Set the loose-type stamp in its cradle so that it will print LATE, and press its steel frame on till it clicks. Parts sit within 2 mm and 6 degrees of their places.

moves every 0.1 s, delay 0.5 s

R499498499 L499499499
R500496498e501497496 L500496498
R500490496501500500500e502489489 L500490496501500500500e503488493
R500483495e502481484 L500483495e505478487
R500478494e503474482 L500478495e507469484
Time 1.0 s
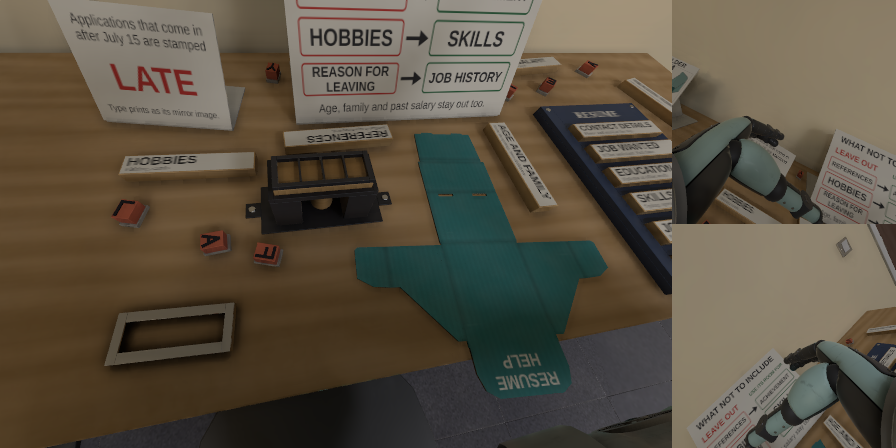C564 R589494299420511559559508580081t513490603i518589604m503590605e638554234 L462503285565536567571504430080t513510603i518411604m503411605e385498206

R500474496e503469483 L499474496e508465484
R500471498501500500500e503465485 L499471498e509463484
R500475499e503469486 L499475499500500500500e510464486
R500477499e502471489 L499477499e509466487
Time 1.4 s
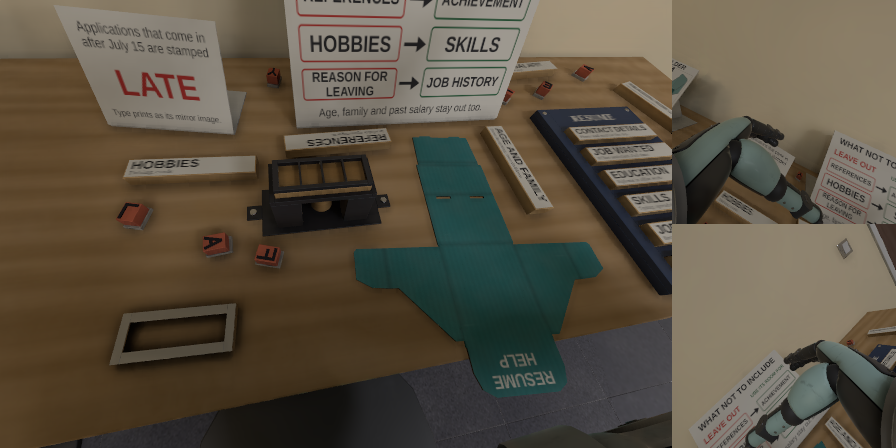C563 R589495301420510558559507580081t513490603i518589604m503590605e638553232 L461504286565536567571504430080t513510603i518411604m503411605e386497204

R499478500e502471490 L499478499e509466488
R499478499e502472490 L499479499e509466490
R500479499e502472491 L499479499e509466491
R500479499e502472491 L499479499e510466491
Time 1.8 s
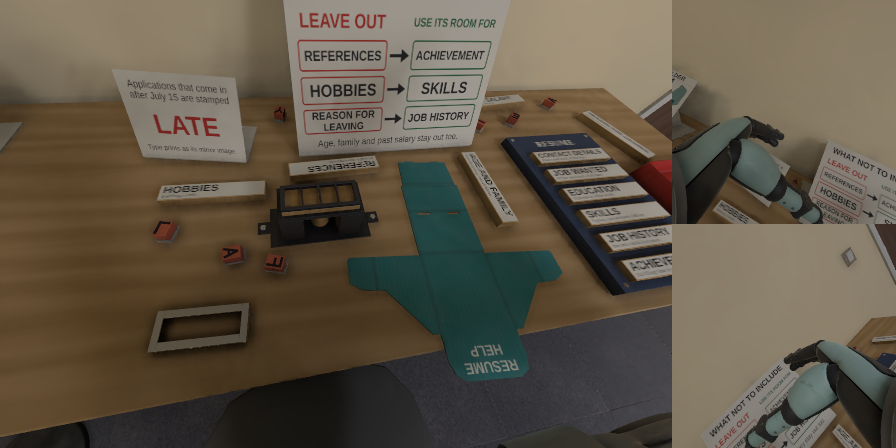C559 R587498309419509558559507581081t513490603i518589604m503590605e638554234 L460507293564536568571504430080t513510603i518411604m503411605e388496205

R499479499e502472492 L499479499e510467492
R499479500e502472493 L499479500e509468493
R499479500499500500500e502472494 L498479500e509469494
R499480500e502473494 L498480500e509470495
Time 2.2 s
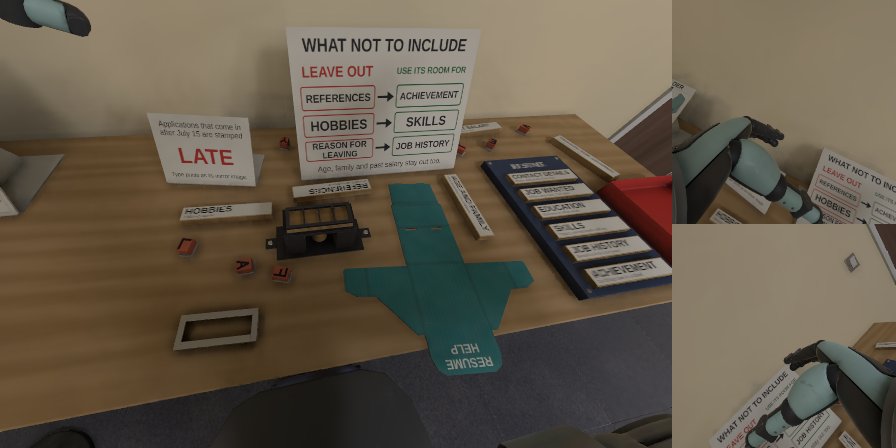C555 R585502317419509558558507581081t513490603i518589604m503590605e638555238 L458511301564536568572504430080t513510603i518411604m503411605e391495207

R499479500e502473494 L499480500e508471496
R499480500e502474495 L499481500e508472497
R499484501e501477494 L499484500499500500500e507473499
R499489501e501481494 L499490500e505476501
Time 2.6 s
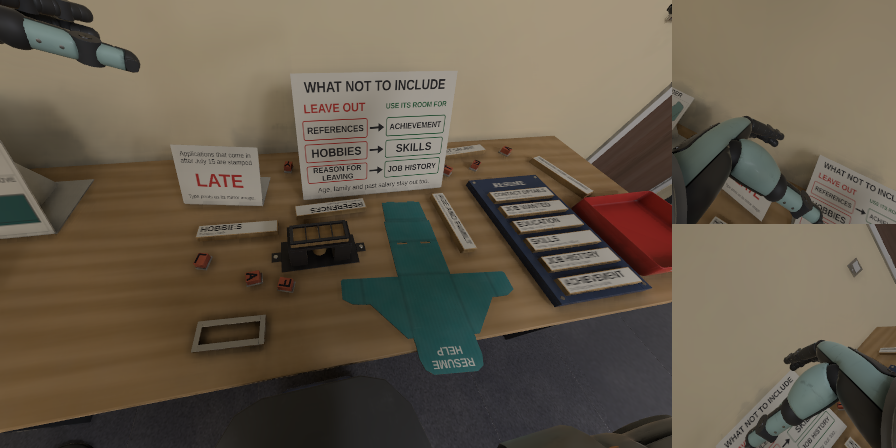C552 R584506324419510557558507581081t513490603i518589604m503590605e637555242 L456515308564536568572504430080t513510603i518411604m503411605e394493210

R499495500499500500500e500490498 L499496500
L499499500
hold
hold
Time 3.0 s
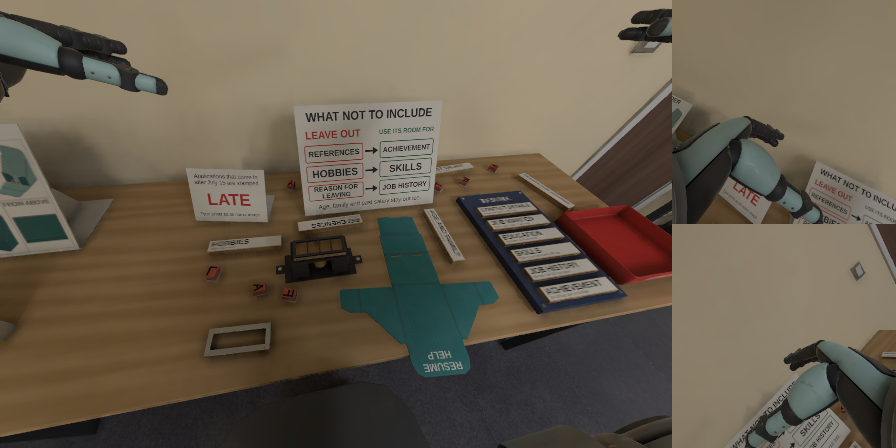C549 R582509331419510557558507581081t513490603i518589604m503590605e637556245 L455518315564536568572504431080t513510603i518411604m503411605e396492215

hold
hold
R500497498m500497500
Ri498500500m500480498
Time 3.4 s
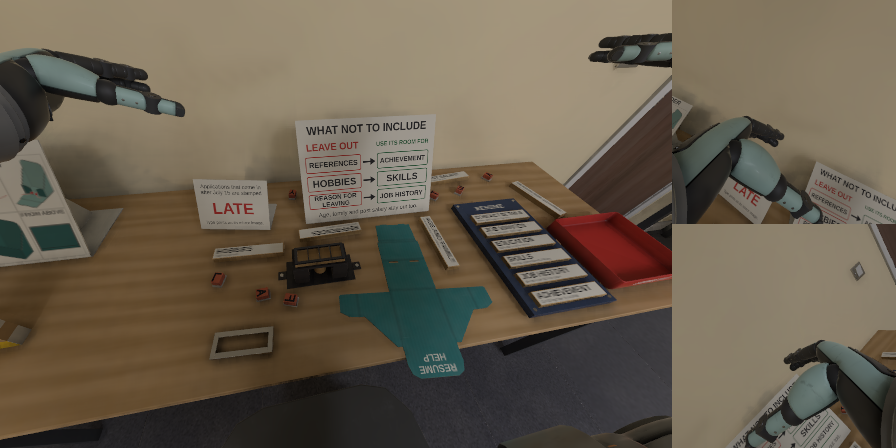C549 R582512333419511557558508581081t513490603i518589604m503590605e636557246 L454521317564537568572504431080t513510603i518411604m503411605e396492217

R499498499i496500500m500457483 L499498499
Ri496500500m502454463
Ri497500500m502471463
Rm502490478
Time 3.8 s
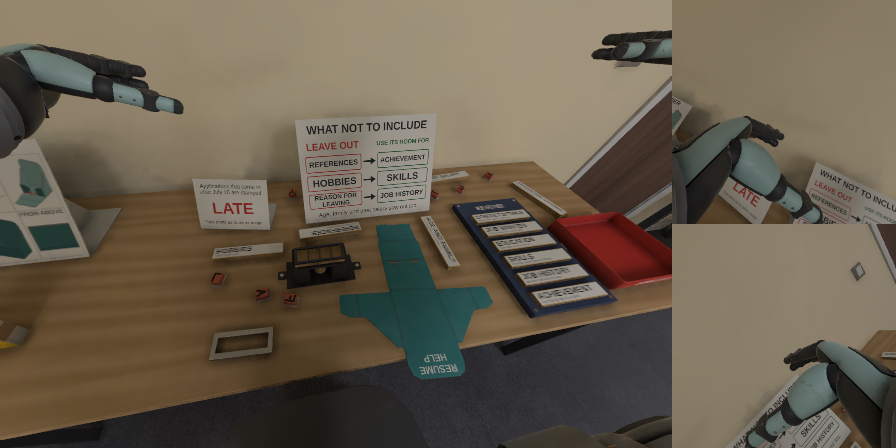C549 R582512333419510557558508581081t513490603i518589604m503589605e636556246 L455521317564536568572504431080t513510603i518411604m503411605e396492217

hold
Rm500499495
hold
B500494505
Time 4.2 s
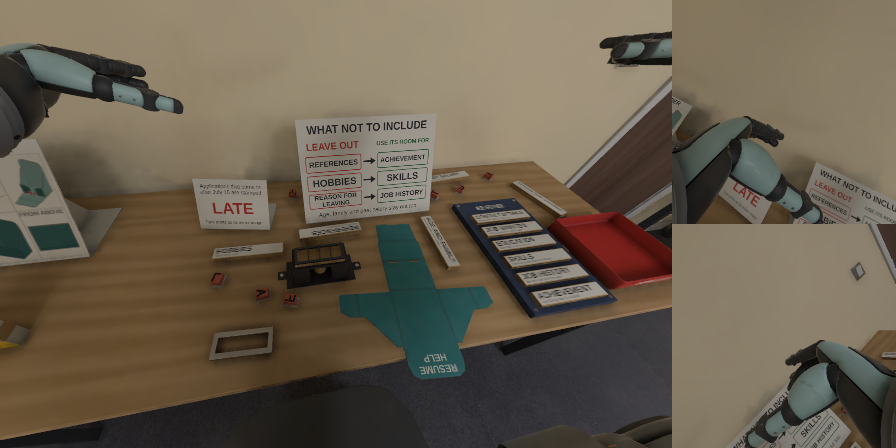C549 R582512333419511557558508581062t513490603i514589604m505539573e636556246 L455521317564536568572504431080t513510603i518411604m503411605e396492217

B499482516
B498468529
B498456540
B498447547
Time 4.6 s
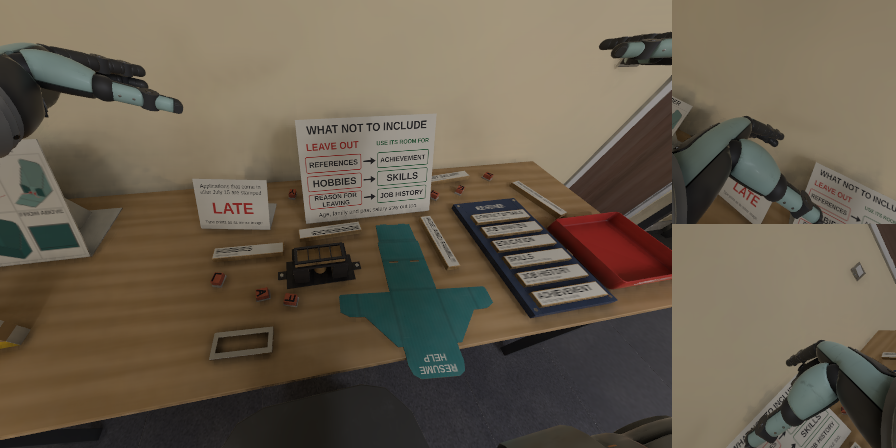C549 R582512333419510557558508581061t513489603i513589604m505537563e636556246 L455521317564536568572504431080t513510603i518411604m503411605e396492217

B498443550
B498443550
B498448546
B499458538
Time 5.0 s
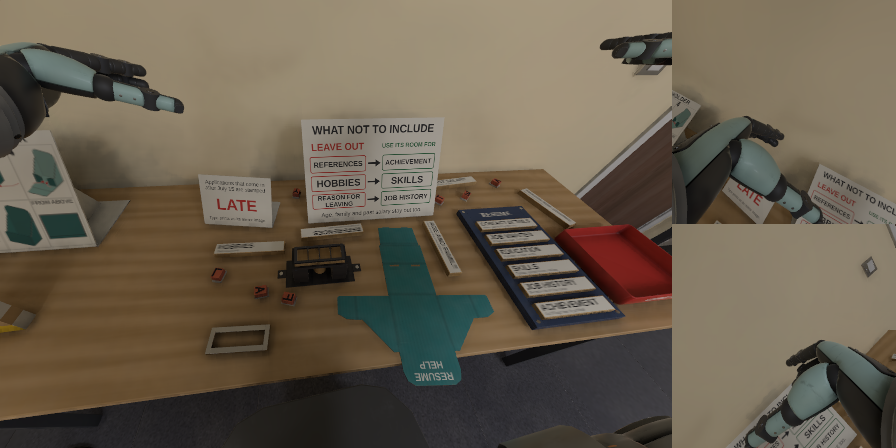C549 R583511333419511557558508581061t513489603i513589604m505537562e639557246 L455521317564536568572504430080t513510603i518411604m503411605e399492217

B499470528
B499484515
hold
hold
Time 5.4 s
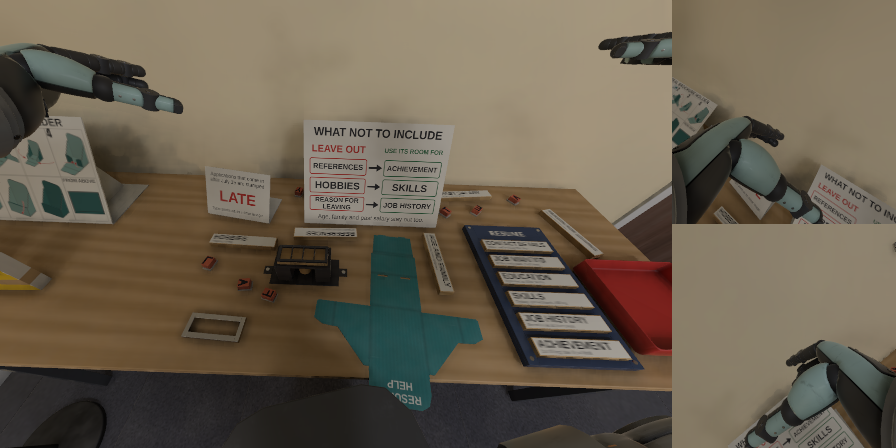C549 R582512333418510557558509581061t513489603i513589604m505537562e635556246 L454521317564537568572504431080t513510603i518411604m503411605e395492217

hold
hold
hold
hold
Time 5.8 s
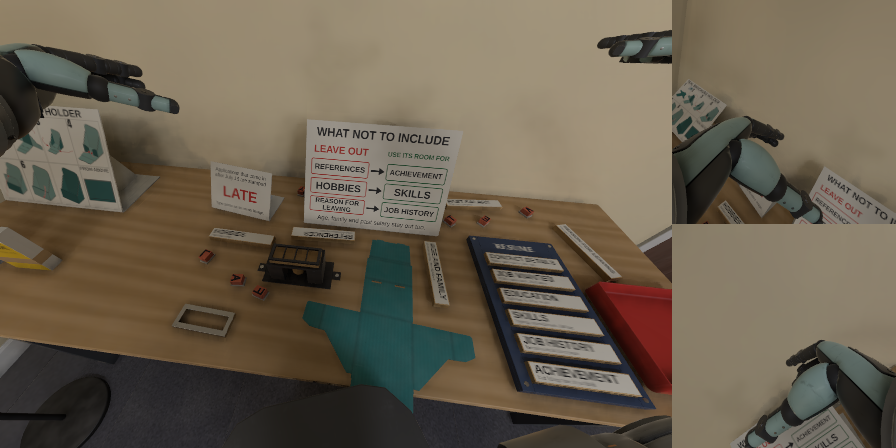C549 R581512333418510557558508581061t513489603i513589604m505537562e635556246 L453521316564536568572504431080t513510603i518411604m503411605e394493216

hold
hold
hold
hold
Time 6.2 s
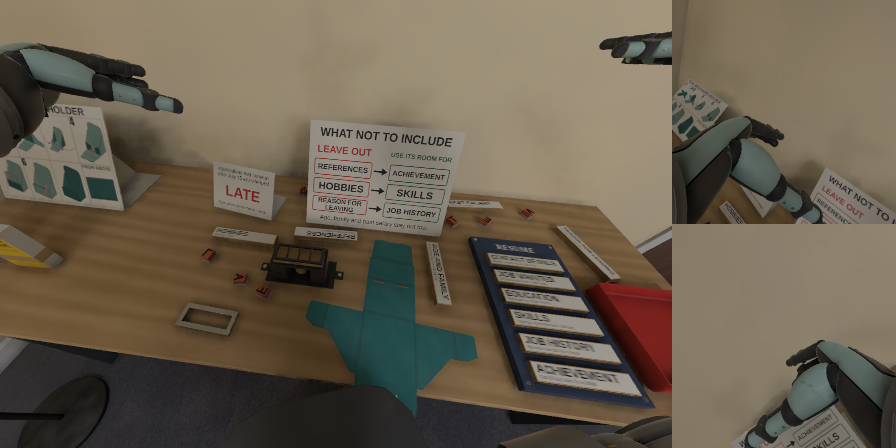C549 R582512333419511557558508581061t513489603i513589604m505537562e637556246 L455521317564536568572504431080t513510603i518411604m503411605e396492217

B498496504
B493486515
B487473529
B483462542
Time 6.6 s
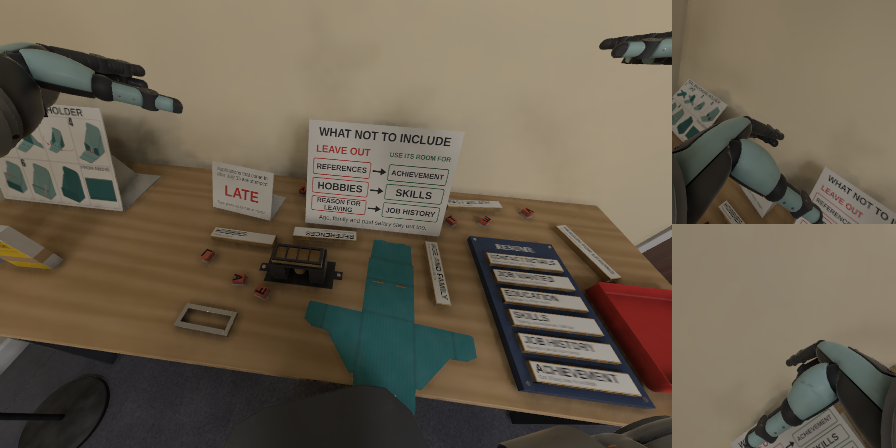C549 R582512333419510557558508581061t513489603i513589604m505537562e637556246 L454521317564536568572504431080t513510603i518411604m503411605e396492217

B479453551
B477449555
B477448555
B479452551
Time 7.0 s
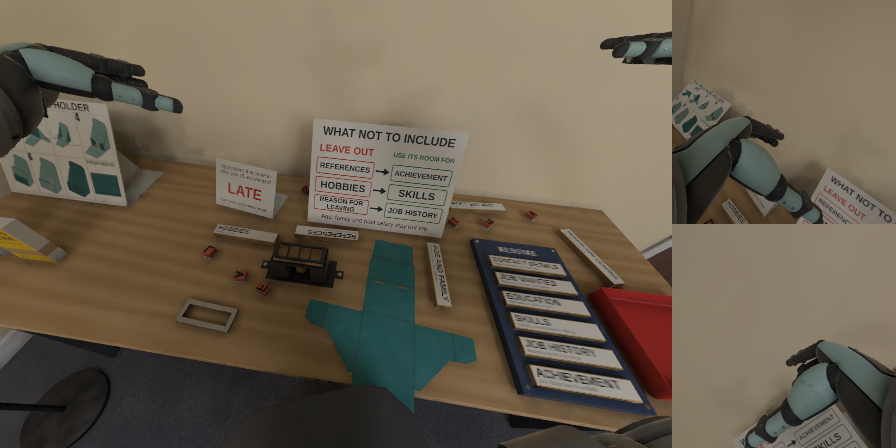C549 R582511333419511557558508581061t513489603i513589604m505537562e639556245 L455521316564536568572503431080t513510603i518411604m503411605e399492216

B482460544
B487471532
B492484517
hold
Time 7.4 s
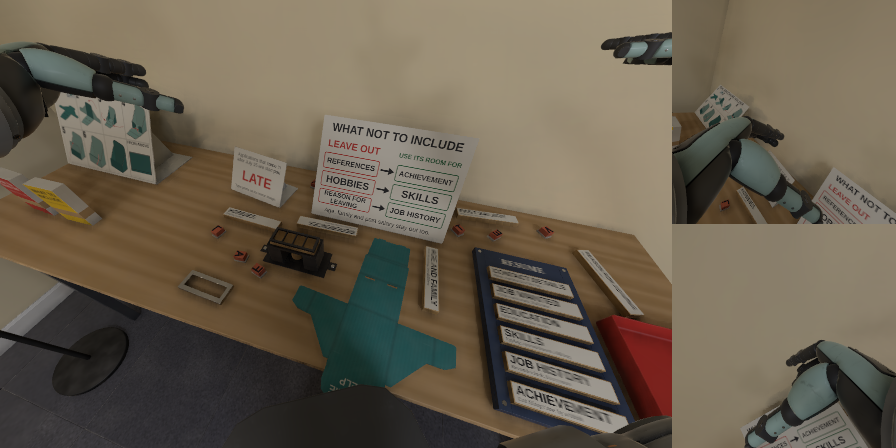C548 R582512333419510557558508581061t513489603i513589604m505537562e636556247 L454520317564536568572504431080t513510603i518411604m503411605e395492218

hold
hold
hold
hold
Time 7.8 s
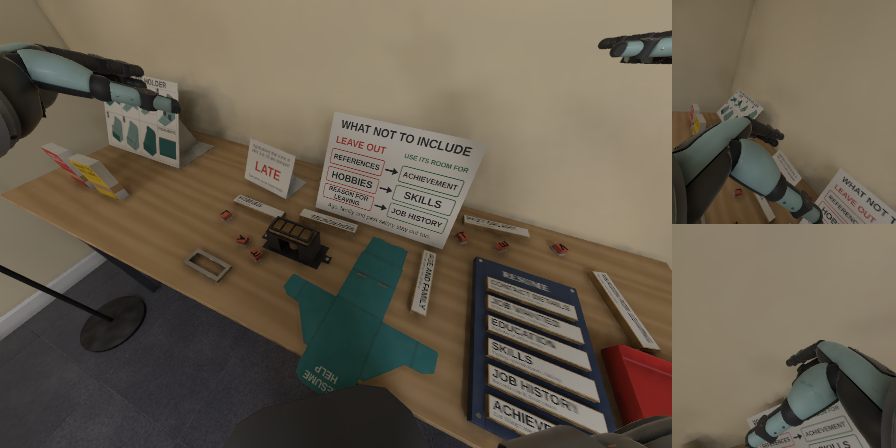C549 R581512333418510557558508581061t513489603i513589604m505537562e634556247 L454520317564537568572504431080t513510603i518411604m503411605e393493217

hold
hold
hold
hold
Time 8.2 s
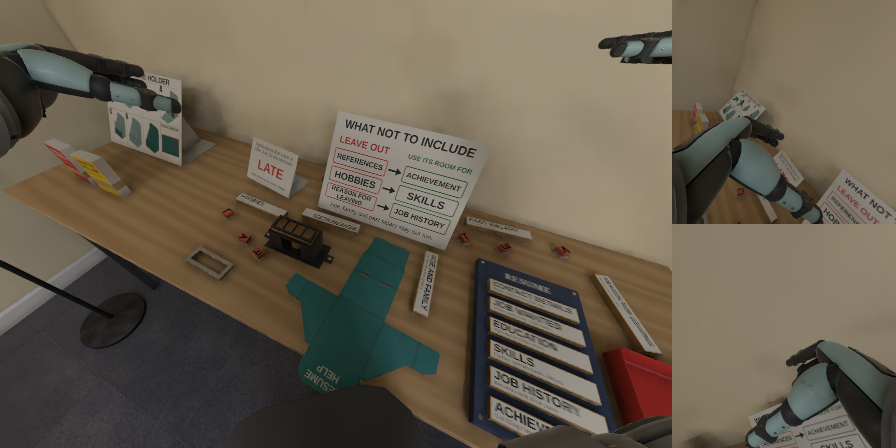C549 R582511333419511557558508581061t513489603i513589604m505537562e637556246 L455521317564536568572504431080t513510603i518411604m503411605e397492217

hold
R504505501500495495500t500505501i500495501
R509513504499490491500t500511501i500490501
R512520508499488489500t500512501i500488501
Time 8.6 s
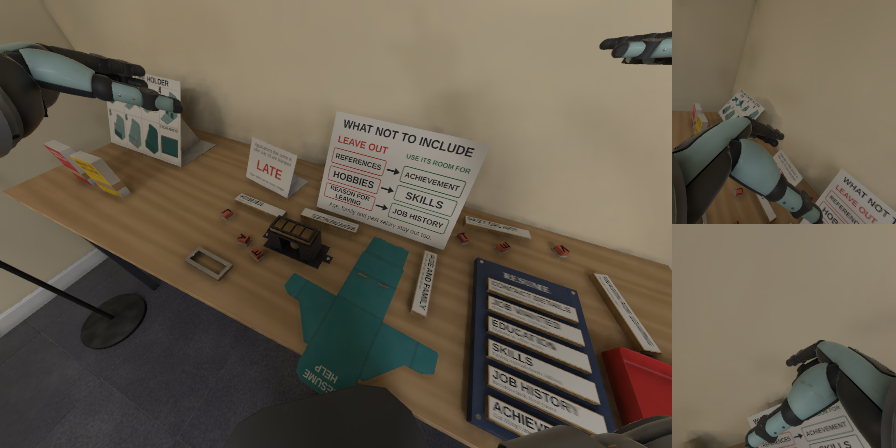C549 R582512333419510557558508581061t513489603i513589604m505537562e636556246 L454521317564536568572504431080t513510603i518411604m503411605e396492217

R513525512500487489500t500512500i500487500
R514532515499487489500t500506500i500497500
R515538516499488488500t500512500i500488500m500500499
R516541515500489489500t500502500i500497500m500500501
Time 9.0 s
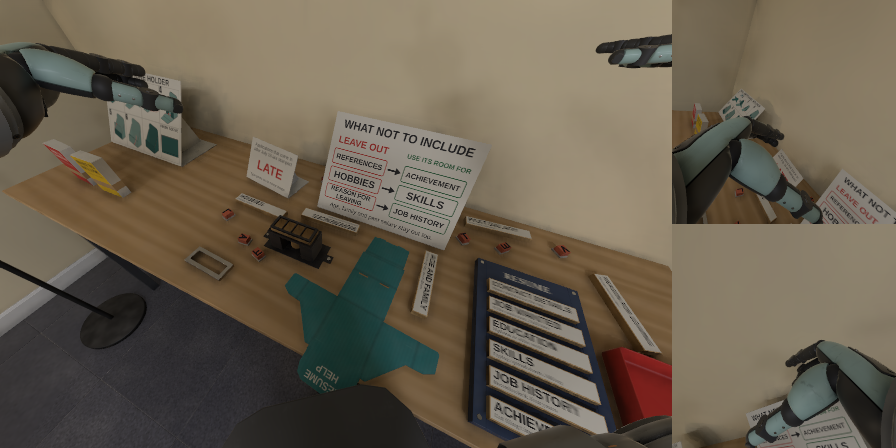C549 R584515334415516551552505585053t513495604i513583605m505537562e636558246 L455521317564536568572504431080t513510603i518411604m503411605e396492217

R515542514500490490500t500506500i500494500m500500501
R515542514499491491500t501522496i502479496m500500498
R514543514499492491500t500501500i500498500m500500499
R513543514499492492500i499507500m500500501e493517513
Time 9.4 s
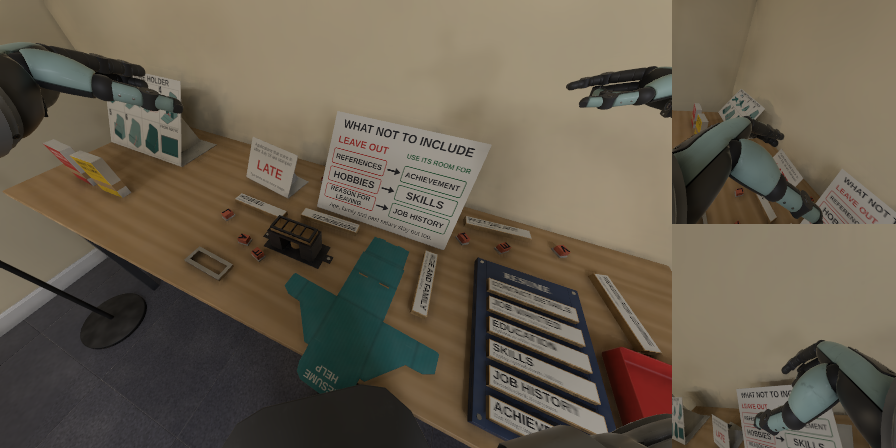C549 R590530340411532533535499594035t513507605i513572605m505537562e635564248 L454521317564536568572504431080t513510603i518411604m503411605e396492217

R512543513499492492500m500500501
R512544513500492492500m500500501
R512544512500493492500t500498500
R512543512499493492500
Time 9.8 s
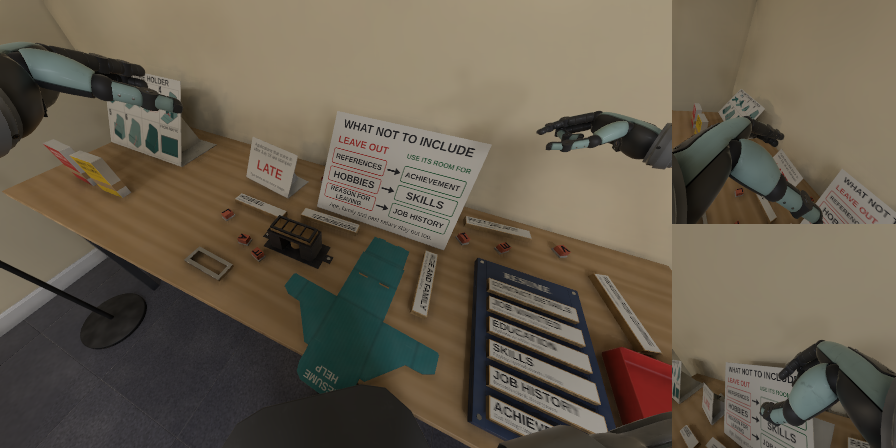C549 R597550347412544520520495598013t513521603i514556604m505537561e633571252 L455521317564536568572504431080t513510603i518411604m503411605e396492217

R511543512499492492500t500499500
R511544511500492492500
R510544511500492491500
R509544511499492491500
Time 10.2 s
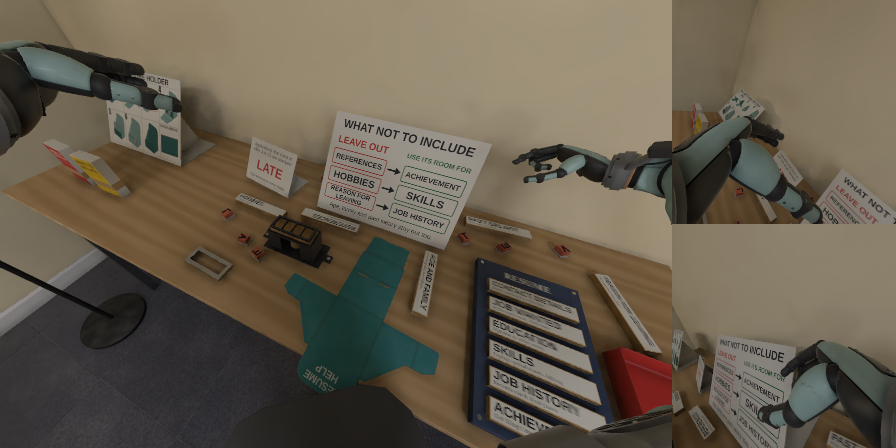C549 R603571353416553509507494600029t513511605i513569605m505537562e629578258 L455520316564536568572504431080t513510603i518411604m503411605e396492216

R507544510499492491500
R505544508500490490500
R503542507500490489500
R499536504499492490500
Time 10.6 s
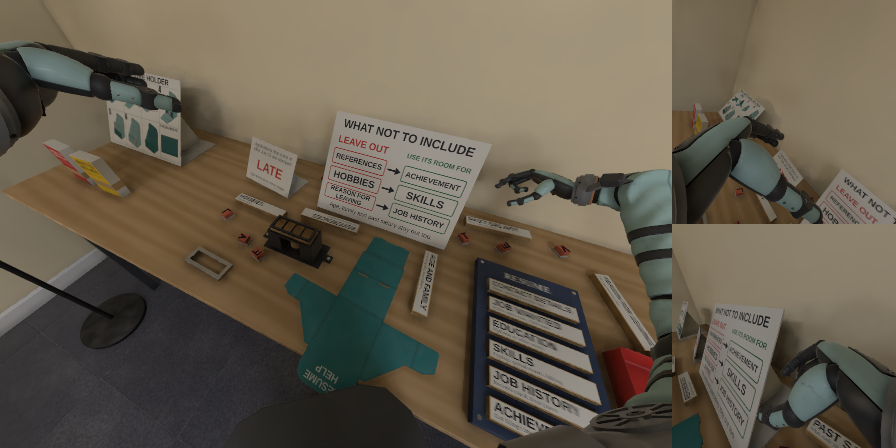C549 R608591358422563498493495600030t513510605i513569605m505537562e625582268 L455520316564536568572504431080t513510603i518411604m503411605e396492216

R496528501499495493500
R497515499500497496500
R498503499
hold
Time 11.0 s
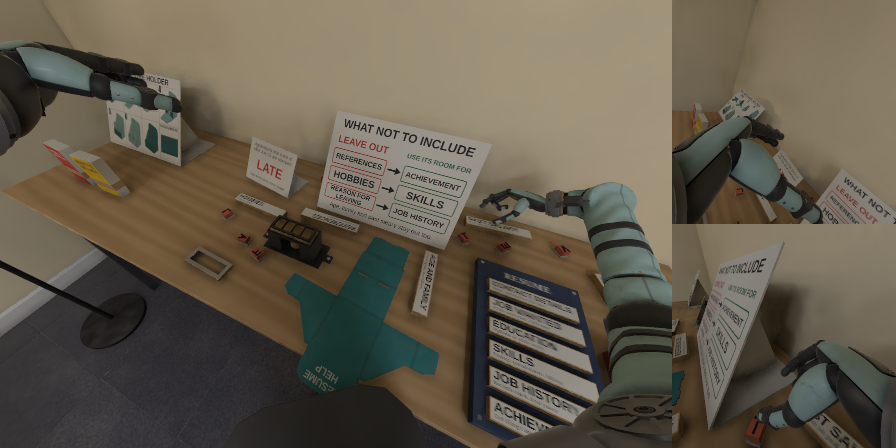C549 R611612362433573486478498597030t513510605i513569605m505537562e618583279 L455520316564536568572504431080t513510603i518411604m503411605e396492216

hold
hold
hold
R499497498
